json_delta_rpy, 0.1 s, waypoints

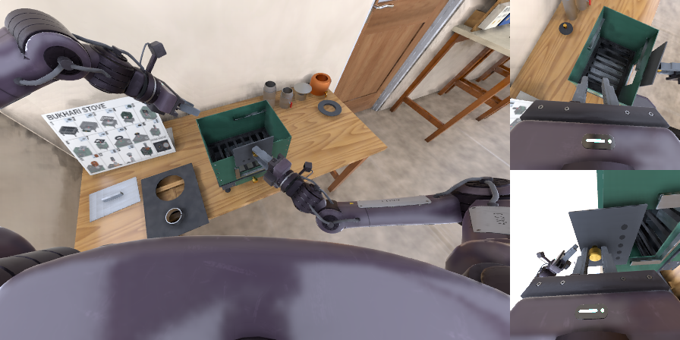R 446 13 305, 71 71 0, 0 -1 -100, 23. L 532 213 401, 43 -44 -79, -71 -70 0, 26. Base. Camera 122 4 755, 50 2 -87, 4 -100 0

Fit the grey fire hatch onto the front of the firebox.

{"right": {"position": {"x": 1.4, "y": 0.1, "z": -0.1}, "rotation": {"roll": 0.1, "pitch": -0.1, "yaw": 0.0}, "grip": 0.11}, "left": {"position": {"x": 0.4, "y": -0.8, "z": 0.0}}, "base": {"forward": -0.1, "left": 0.1, "turn_left": 0.0}}
